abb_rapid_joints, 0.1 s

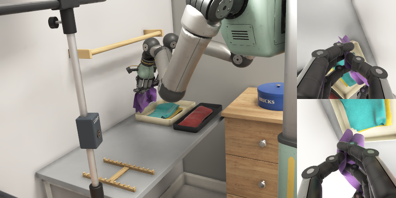R joints 35 -2 -15 76 -54 -77 -112, 690 -30 962, 43 18 -89, -90 0 -43, 1, tips 0 -12 143, 23 -7 143, 0 6 148, -23 -4 144. L joints 29 3 -36 89 38 -93 161, 653 93 962, 42 7 -90, 88 -28 39, 0, tips 0 8 144, 23 4 143, 0 -9 149, -23 7 143. Torso joints 847. Base. Camera -558 970 1393, 76 -58 -31, -63 -77 -9
T_ROB_R: MoveAbsJ [35.0,-2.2,-14.5,75.7,-53.6,-77.4,-112.2], vmax, fine, tool0;
T_ROB_R: g_MoveTo 0.5;
T_ROB_R: Set_thumb [0.0,-11.8,143.0];
T_ROB_R: Set_index [23.0,-7.2,142.9];
T_ROB_R: Set_middle [0.0,6.4,147.5];
T_ROB_R: Set_ring [-23.0,-4.1,144.5];
T_ROB_L: MoveAbsJ [28.8,3.1,-36.0,88.7,38.4,-92.5,161.2], vmax, fine, tool0;
T_ROB_L: g_MoveTo 0.0;
T_ROB_L: Set_thumb [0.0,7.8,144.0];
T_ROB_L: Set_index [23.0,4.2,143.2];
T_ROB_L: Set_middle [0.0,-9.2,148.6];
T_ROB_L: Set_ring [-23.0,6.5,143.2];
Set_torso [847.2];
Set_base [0.0,0.0,0.0];

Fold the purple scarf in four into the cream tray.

T_ROB_R: MoveAbsJ [35.0,-2.2,-14.6,75.7,-53.5,-77.4,-112.2], vmax, fine, tool0;
T_ROB_R: g_MoveTo 0.0;
T_ROB_R: Set_thumb [0.0,-2.0,138.5];
T_ROB_R: Set_index [23.0,-7.5,142.2];
T_ROB_R: Set_middle [0.0,-3.5,142.6];
T_ROB_R: Set_ring [-23.0,-7.8,142.6];
T_ROB_L: MoveAbsJ [28.8,3.2,-36.0,88.8,38.4,-92.5,161.2], vmax, fine, tool0;
T_ROB_L: Set_thumb [0.0,-4.0,137.9];
T_ROB_L: Set_index [23.0,3.6,143.4];
T_ROB_L: Set_middle [0.0,3.9,143.1];
T_ROB_L: Set_ring [-23.0,7.4,142.7];
Set_base [0.0,0.0,-5.7];
